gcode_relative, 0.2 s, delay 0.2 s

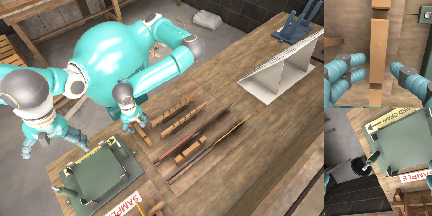R 349 -399 288, -11 -25 -96, 46 84 -28, 126, tips 0 -75 146, 12 74 147, -12 74 147. L 332 -150 57, 0 0 -100, -13 -99 0, 31, tips 0 24 146, 12 -24 146, -12 -24 146. Base. Camera 714 -305 742, -44 36 -82, 71 70 -7

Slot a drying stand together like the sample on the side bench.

T2 G91 G1 X-0.1 Y0.0 Z-0.7 A0.0 B0.0 C0.0 S16.0
T2 M100 (thumb) 0.0 -3.0 0.0
T2 M100 (index) 0.0 2.9 0.0
T2 M100 (middle) 0.0 2.9 0.0
